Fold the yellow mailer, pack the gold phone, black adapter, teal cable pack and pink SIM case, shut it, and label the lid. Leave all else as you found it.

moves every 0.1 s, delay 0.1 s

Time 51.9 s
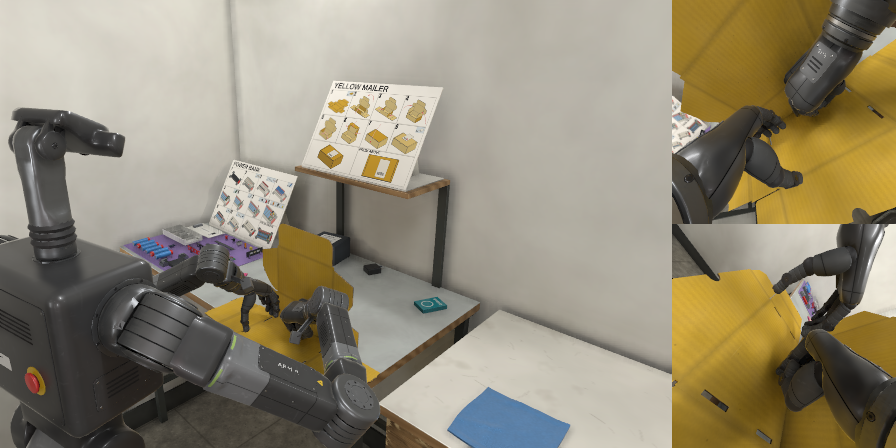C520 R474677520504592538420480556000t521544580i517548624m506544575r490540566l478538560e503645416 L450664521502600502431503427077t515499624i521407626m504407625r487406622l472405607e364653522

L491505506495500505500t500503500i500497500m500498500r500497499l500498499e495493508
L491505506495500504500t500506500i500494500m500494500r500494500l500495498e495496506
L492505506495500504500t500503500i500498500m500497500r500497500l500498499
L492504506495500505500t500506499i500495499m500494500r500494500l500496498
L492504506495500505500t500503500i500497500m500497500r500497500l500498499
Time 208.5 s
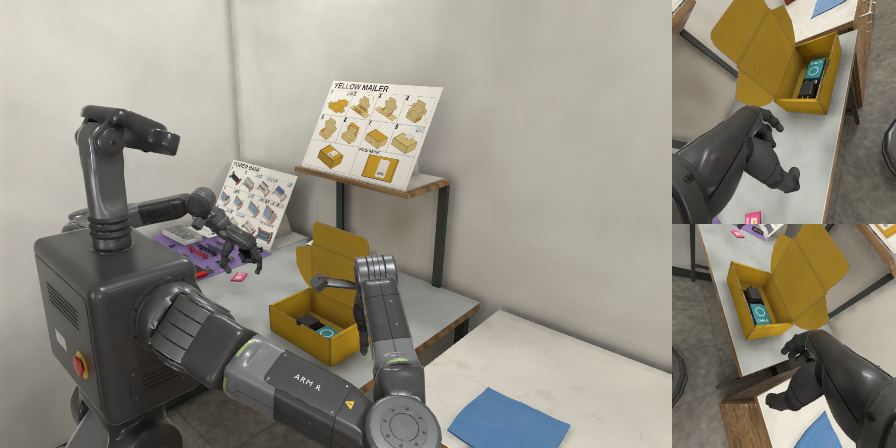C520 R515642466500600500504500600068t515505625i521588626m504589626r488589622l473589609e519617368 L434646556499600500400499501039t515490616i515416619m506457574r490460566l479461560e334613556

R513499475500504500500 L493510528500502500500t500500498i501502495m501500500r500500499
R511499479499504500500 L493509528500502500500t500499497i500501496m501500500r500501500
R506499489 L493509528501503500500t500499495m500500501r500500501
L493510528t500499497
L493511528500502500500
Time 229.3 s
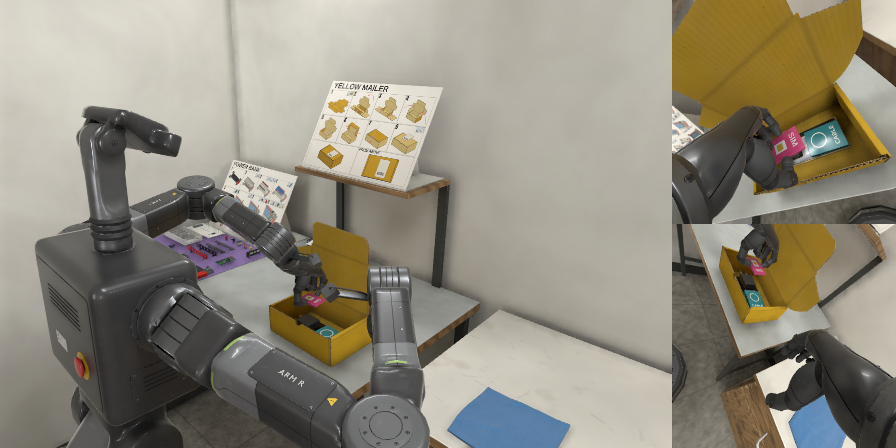C520 R521642456500600500510500599068t515505625i521588626m504589626r488589622l473589609e513606356 L485652521499600500438499421022t516479606i517428607m506456564r490458557l478459552e408592553

L516500486
L503499497500502499500
hold
hold
hold
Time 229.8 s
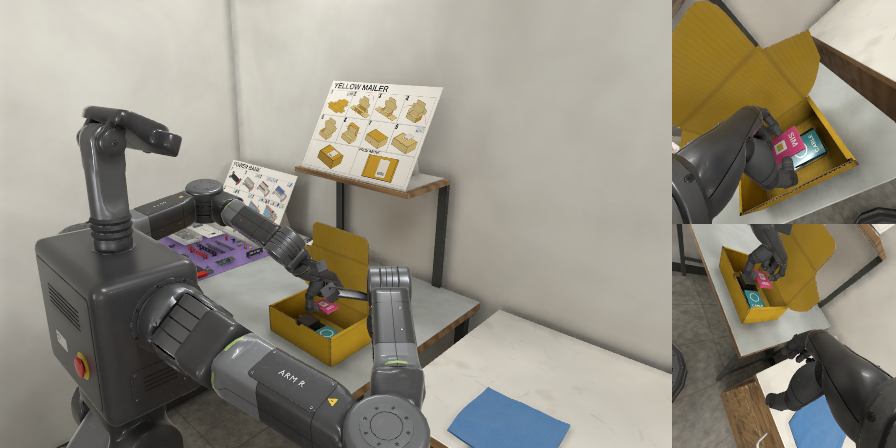C520 R521642456500600500510500599068t515505625i521588626m504589626r488589622l473589609e513607356 L492653516500600500430500428022t516479606i517428607m506456564r490458557l478459552e414593549

hold
hold
L498499501
hold
hold
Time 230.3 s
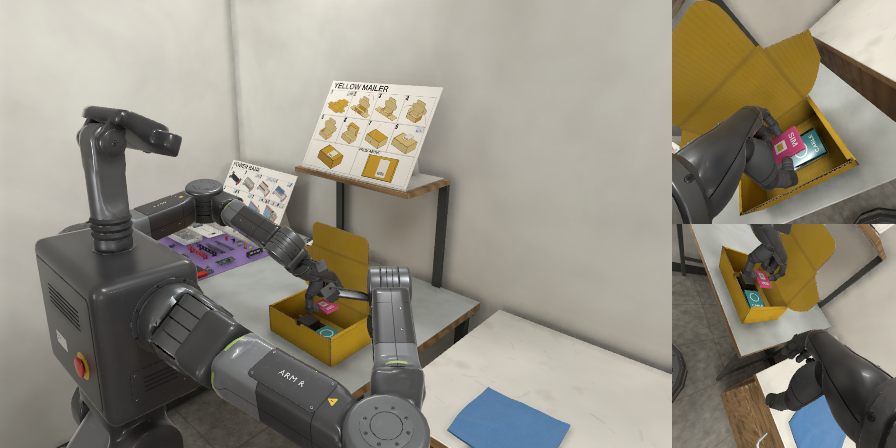C520 R521642456500600500510500599068t515505625i521588626m504589626r488589622l473589609e513606356 L492653516500600500430500428022t516479606i517428607m506456564r490458557l478459552e414593549

hold
L502510504e502504499
L505522508e502509499
L506530510
L505529509500501500500
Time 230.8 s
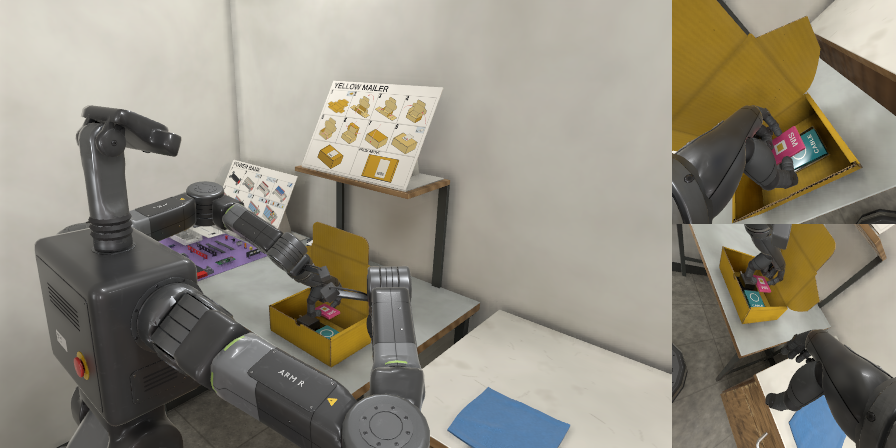C520 R521642456500600500510500599068t515505625i521588626m504589626r488589622l473589609e513606356 L493659518500600500430500428022t516479606i517428607m506456564r490458557l478459552e414595549

L503532506
L501530503
L499524500
L499516500
L499508500e502502499
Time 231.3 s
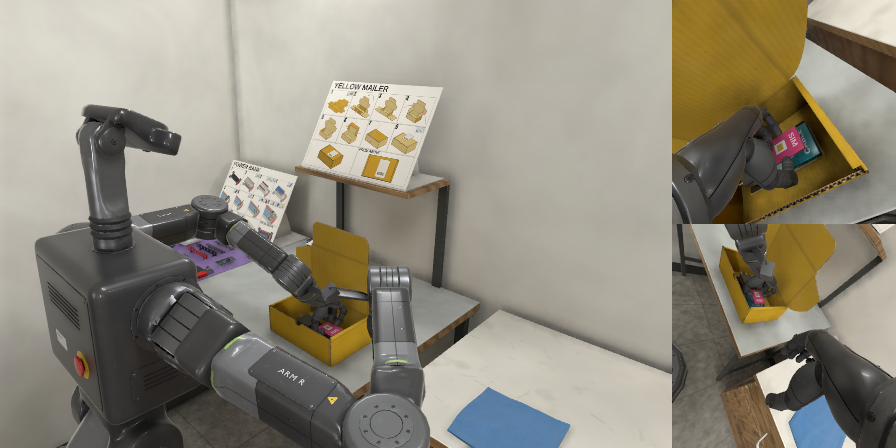C520 R521642456500600500510500599068t515505625i521588626m504589626r488589622l473589609e513606355 L495673520500600500430500429022t516479606i517428607m506456564r490458557l478459552e415604548

Li500503500
Lt500499500i500501500
Lt500501500i500499500
Lt500502500
Lt500502500i500498500
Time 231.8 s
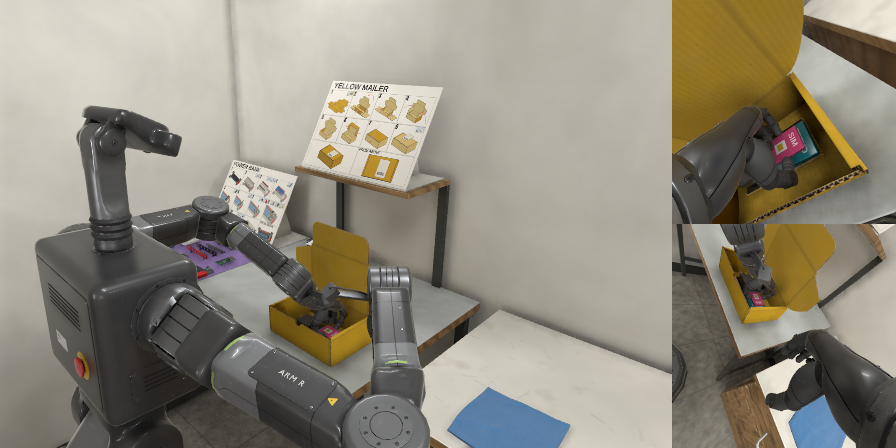C520 R521642456500600500510500599068t515505625i521588626m504589626r488589622l473589609e513606356 L495674520500600500430500429023t516479606i516427608m506456564r490458557l478459552e415605548

Lt499503500i500498499
Lt499504500i499496499
Lm500501505r500501502l501502502
Li500498500m500500506r500503504l501502505
Lt500501500m500500506r500502506l500501505
